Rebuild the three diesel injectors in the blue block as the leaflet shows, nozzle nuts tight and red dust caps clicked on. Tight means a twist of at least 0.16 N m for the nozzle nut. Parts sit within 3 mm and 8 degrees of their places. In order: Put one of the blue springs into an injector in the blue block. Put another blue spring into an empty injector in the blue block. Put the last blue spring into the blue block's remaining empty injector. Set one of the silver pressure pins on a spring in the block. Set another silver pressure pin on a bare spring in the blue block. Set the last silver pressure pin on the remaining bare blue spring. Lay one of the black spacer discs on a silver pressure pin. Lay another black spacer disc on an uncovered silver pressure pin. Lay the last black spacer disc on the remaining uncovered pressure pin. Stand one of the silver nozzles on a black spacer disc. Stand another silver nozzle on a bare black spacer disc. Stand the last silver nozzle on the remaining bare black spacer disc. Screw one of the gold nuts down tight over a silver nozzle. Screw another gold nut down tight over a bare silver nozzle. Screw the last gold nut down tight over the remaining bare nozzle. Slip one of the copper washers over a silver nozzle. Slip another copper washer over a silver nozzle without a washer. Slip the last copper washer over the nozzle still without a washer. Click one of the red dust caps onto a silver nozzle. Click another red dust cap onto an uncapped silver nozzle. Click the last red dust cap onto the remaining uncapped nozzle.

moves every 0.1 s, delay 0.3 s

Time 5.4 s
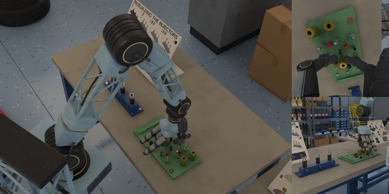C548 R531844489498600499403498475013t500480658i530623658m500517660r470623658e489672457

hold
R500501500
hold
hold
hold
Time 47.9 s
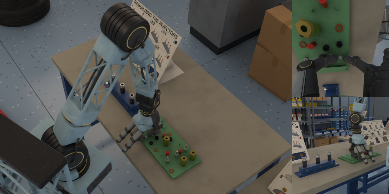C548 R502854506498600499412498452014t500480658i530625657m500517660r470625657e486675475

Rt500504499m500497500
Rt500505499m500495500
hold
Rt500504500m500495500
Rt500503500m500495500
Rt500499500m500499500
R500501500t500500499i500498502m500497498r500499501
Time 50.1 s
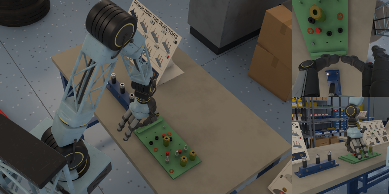C548 R499842514499600499412498452004t500484658i530601674m500511660r470603673e476668471

R476483552
R476483551
R477483551501500500500
R477485549e490505521
R477489547
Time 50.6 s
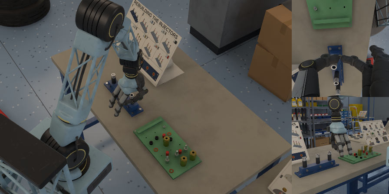C548 R484831543500600499412500452004t500484658i530596676m500511660r470595676e468668479

R482498538
R490510523
R496515510
R499511504
R500505500
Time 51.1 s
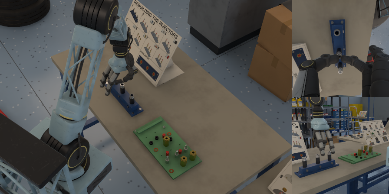C548 R473825568500600499412500452004t500484658i530595676m500511660r470595676e464671490

R500502499
hold
hold
hold
hold
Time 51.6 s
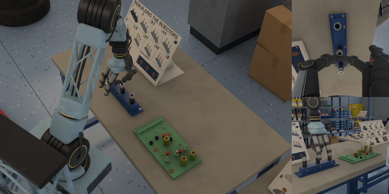C548 R472830571500600500412500452004t500484658i530595677m500511660r470595676e466674495

R500501500500500499500
R501503500501500499500
R500505500
R501505499
R500505500
R500505500
R500506500
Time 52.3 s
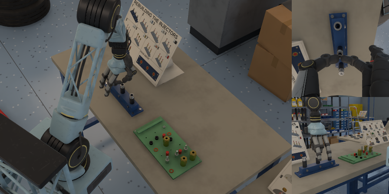C548 R472831571501600501412501452004t500484658i530595677m500511660r470595676e466674495

R500505499
hold
R500500500
hold
hold
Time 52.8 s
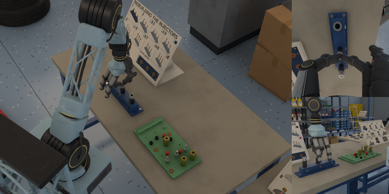C548 R472834571501600501412501452004t500484658i530595677m500511660r470595676e466675497

hold
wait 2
R499500500500501500500t500505497m500492495
Rt500502499m500497498
R500500500500501500500t500499500m500501500
R500500500500502500500
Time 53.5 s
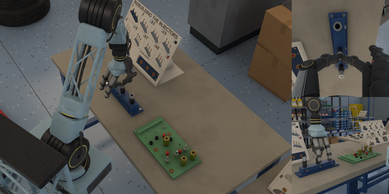C548 R472834571501600501412501452004t500485658i530595677m500512660r470595676e466675497

Rt500499500
R500498499500502500500t500498500m500502500
R504489496500503500500t500496500m500503500
R511481490500505500500t500497500i500512493m500505500r500512494
R525486476500511500500i500517491r500519489
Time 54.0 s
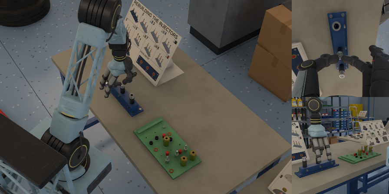C548 R472834571501600501411501455005t500484658i530595677m500512660r470595676e466675497

R539498463499517501500i500520488m500502500r500519489
R546505456499520501500i500516489r500516489
R546506455500520501500i500512490r500511491
R545506455500520501500i500508493r500507494
R546506456499521501500i500505496r500505496
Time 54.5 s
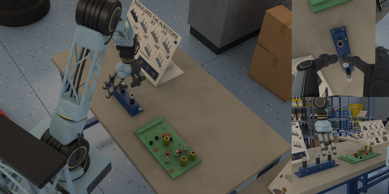C548 R484829559500600500404500473013t500481658i530613666m500517660r470615665e466671488

R547506455499521501500i500503498
R545506456499520500500r500502498
R543507458500519500500
R538509463500516500500
R528514473499510500500e515506499
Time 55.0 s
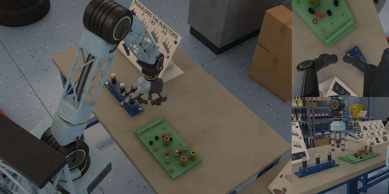C548 R508833536498600500401498510013t500481658i530625657m500517660r470624658e474670478

R516517484499504500500e514508506
R507514494
R503508497
R500503499
R499502501
